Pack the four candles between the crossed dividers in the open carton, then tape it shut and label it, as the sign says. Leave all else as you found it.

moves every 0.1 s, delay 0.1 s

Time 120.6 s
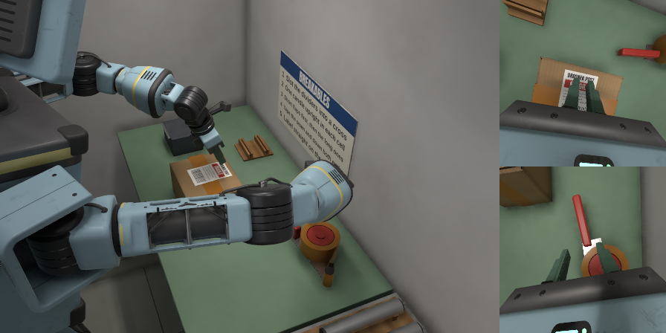C539 R535724474474588540585501553050e508644396 L482711519532594513539499408014e391649532

hold
hold
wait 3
L501501500
hold
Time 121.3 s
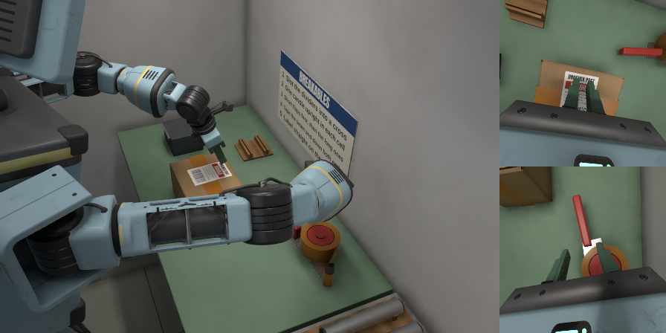C539 R535724474474588540585501553050e508644396 L483711519531594513538500407014e391649532

hold
hold
L501504501500500500508
L503510503
L503514503
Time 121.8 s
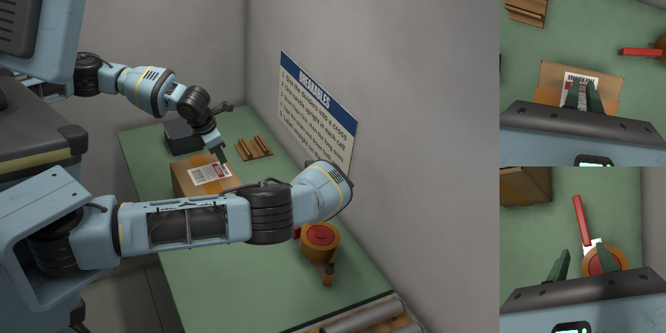C539 R535724474474588540585501553050e508644396 L483713519531594513538500407021e392651531

L503514503
L502511502
L501506501
L500503500
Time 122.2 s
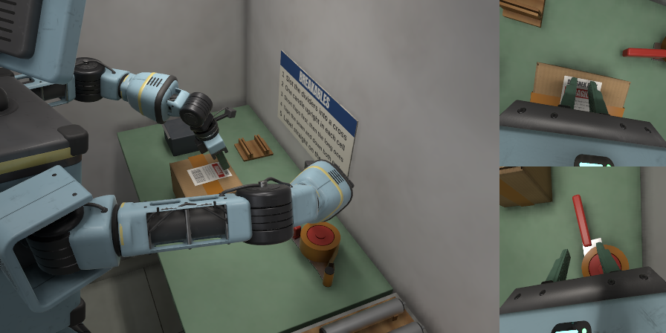C539 R535724474474588540585501553050e508644396 L484717520531594513538500407022e392653530

L500503500
L500504500
L500504500
L500504500
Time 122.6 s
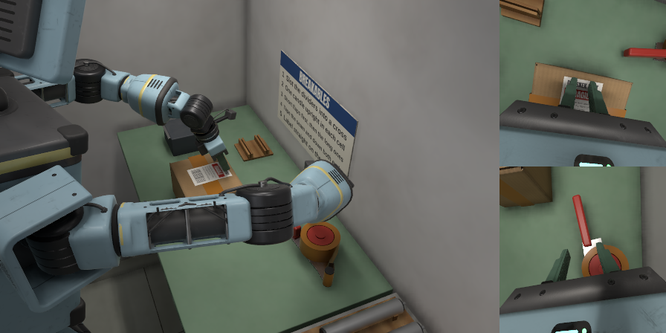C539 R535724474474588540585501553050e508644396 L484719520531594513538500407022e393654530

L500503500
L500503500
hold
hold
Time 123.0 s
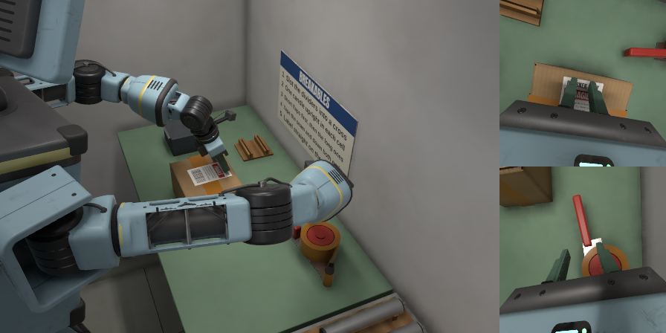C539 R535724474474588540585501553050e508644396 L484720520532594513538500407022e393654530

L500494500
L497488498500499501500
L486485493
L472490487
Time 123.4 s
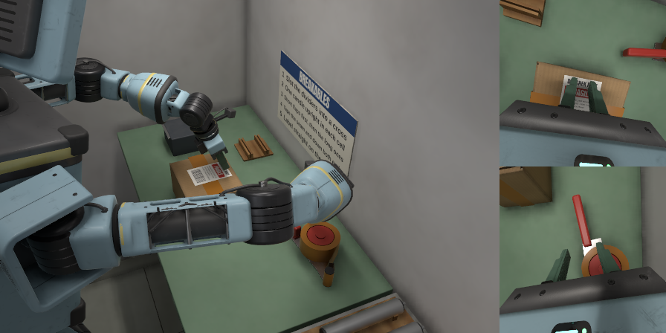C539 R536724474474588540585501553050e508644395 L482716519531594513539500408022e391652532

L462495484
L459501483
L471510487
L485516493
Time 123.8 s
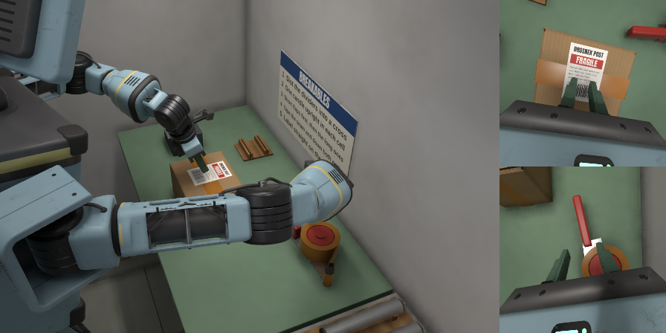C539 R535724474474588540585501553050e508644396 L467716512531594513539500408022e381652539

L496514497
L499509499
L500502500
L500498501
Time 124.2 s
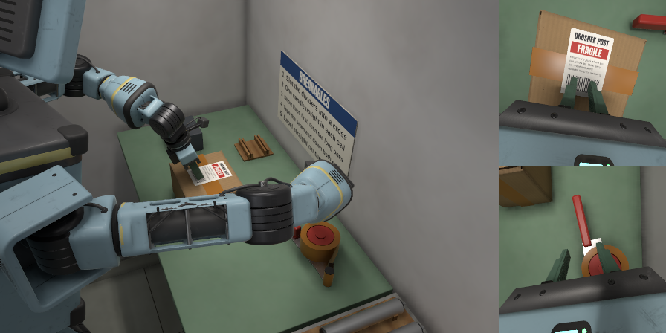C539 R535724474474588540585501553050e508643395 L465720512531594513539500408022e381654539

L504490502
L510483504
L519490508e512491493
L525502511
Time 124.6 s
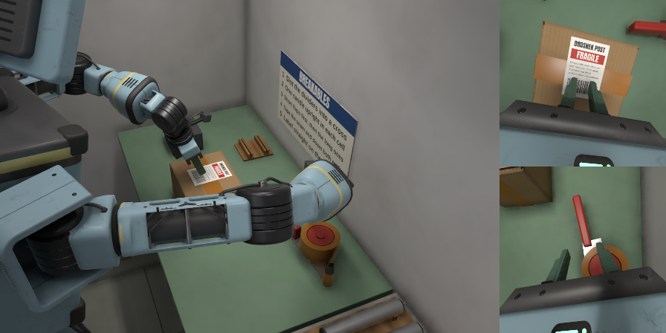C539 R535724474474588540585501553050e508644396 L468715513531594513539500408022e382652539

L519511508
L507515503
L501511501
hold
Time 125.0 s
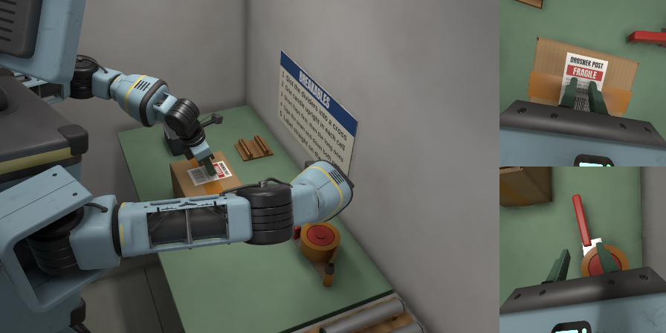C539 R535724474474588540585501553050e508644396 L475720516530594513539500408022e386653535

L500498500
L500492500
L500484500
L499482500
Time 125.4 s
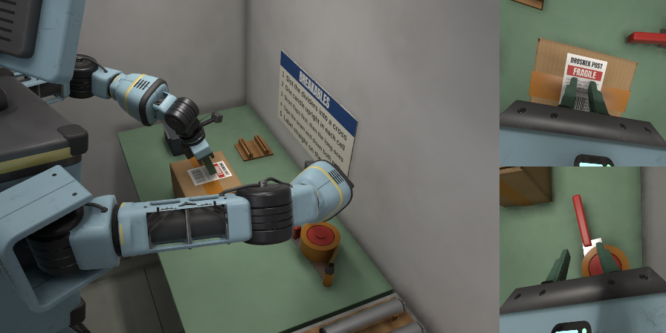C539 R535724474474588540585501553050e508644396 L475717516531594513539500408022e386653535

L500488500
hold
hold
hold
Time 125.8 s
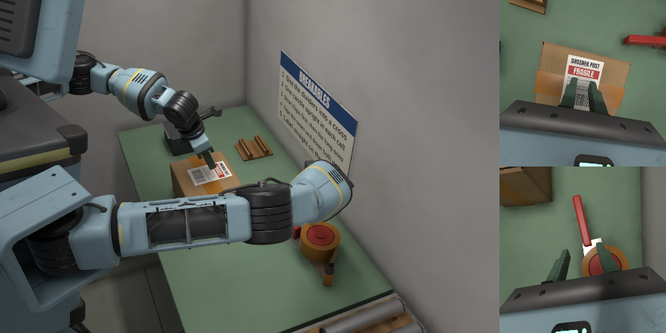C539 R535724474474588540585501553050e508644396 L475713516531594513539500408022e386650536

L499505500
L499511500
L500516501
L501515500500501499500
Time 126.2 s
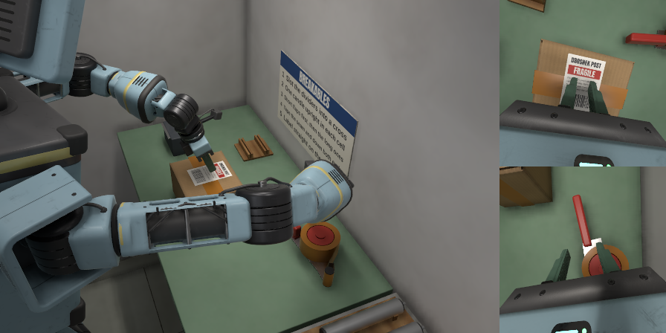C539 R535724474474588540585501553050e508644396 L475717516531594513539500408022e386653535

L500512500
L500509500
L500507500
hold
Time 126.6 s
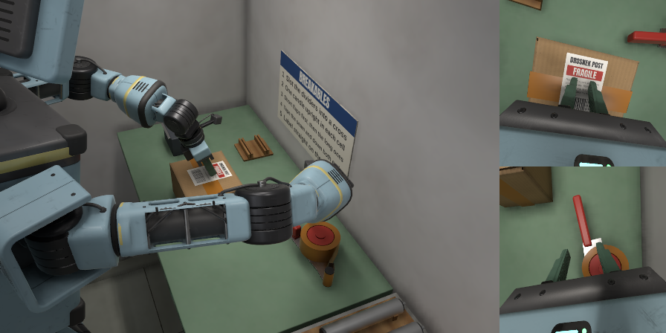C539 R535723474474588540585501553050e508643396 L475720516532594513538500407022e386654535

hold
hold
hold
L500503500
L500498501
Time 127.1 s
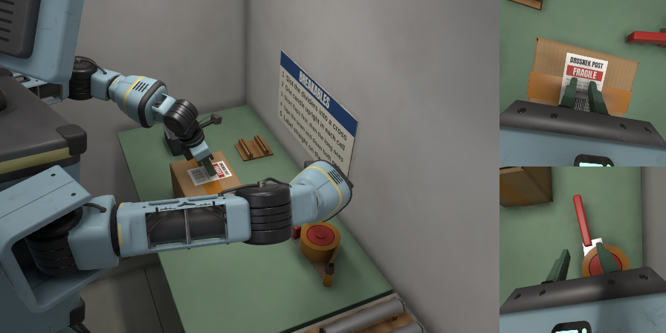C539 R535724474474588540585501553050e508644396 L475720516532594513538500407022e386654535

L498489503
L496479508500499500500
L491475516500498500500
L485477525500498500500
